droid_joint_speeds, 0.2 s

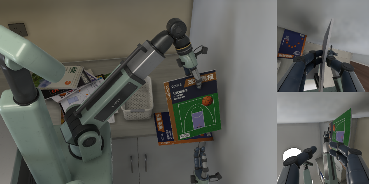R joints -15 56 155 -28 114 -119, 511 61 233, 0 45 89, 0 89 -45, 32, tips 0 -25 146, 12 24 147, -12 24 146. L joints 21 129 96 27 -113 96, 510 238 443, 34 -31 -89, 16 -91 38, 0, tips 0 7 145, 12 -6 145, -12 -8 146. Torso joints 688. Camera 222 -626 1341, 5 69 -73, 100 -9 -2

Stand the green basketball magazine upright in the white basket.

[-0.02, 0.01, -0.007, -0.20, -0.10, -0.09, 0.75, 0.000, 0.000, 0.000, 0.000, 0.000, 0.000, 0.000, 0.003, 0.005, 0.34, -0.05, -0.002, -0.24, 0.00, 0.18, 1.00, 0.000, 0.000, 0.000, 0.000, 0.000, 0.000, 0.000, 0.000, 0.000, 0.000]
